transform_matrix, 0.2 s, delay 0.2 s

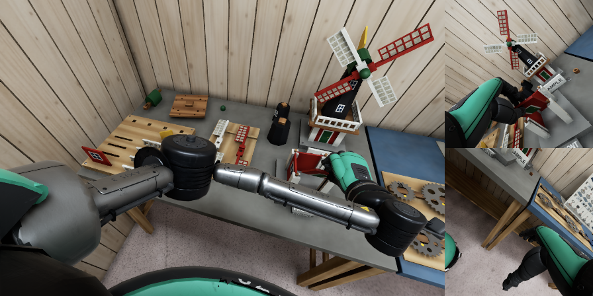R 115 -449 797, 1 1 -100, 100 0 1, 96, tips 15 -12 123, 21 106 124, 4 106 125, -13 107 122, -28 104 102. L 426 -160 1031, 43 20 -88, -90 -1 -44, 1, tips 15 -37 124, 24 -53 125, 6 -53 125, -10 -43 56, -22 -42 51. Base. Head 17 49. Camera 79 23 1455, 62 19 -76, 30 -96 0
right matrix: -0.004 1.000 0.010 0.115 1.000 0.004 0.010 -0.449 0.010 0.010 -1.000 0.797; gripper: 0.096; thumb: 0.015 -0.012 0.123; index: 0.021 0.106 0.124; middle: 0.004 0.106 0.125; ring: -0.013 0.107 0.122; little: -0.028 0.104 0.102
left matrix: 0.098 -0.897 0.431 0.426 -0.979 -0.009 0.203 -0.160 -0.178 -0.442 -0.879 1.031; gripper: 0.001; thumb: 0.015 -0.037 0.124; index: 0.024 -0.053 0.125; middle: 0.006 -0.053 0.125; ring: -0.010 -0.043 0.056; little: -0.022 -0.042 0.051
base: 0.000 0.000 0.000
head: 0.300 0.852

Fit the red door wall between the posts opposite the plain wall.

left matrix: 0.093 -0.892 0.442 0.426 -0.994 -0.060 0.089 -0.152 -0.053 -0.448 -0.892 1.027; gripper: 0.000; thumb: 0.018 -0.058 0.116; index: 0.021 -0.043 0.121; middle: 0.006 -0.044 0.120; ring: -0.010 -0.042 0.056
head: 0.298 0.850
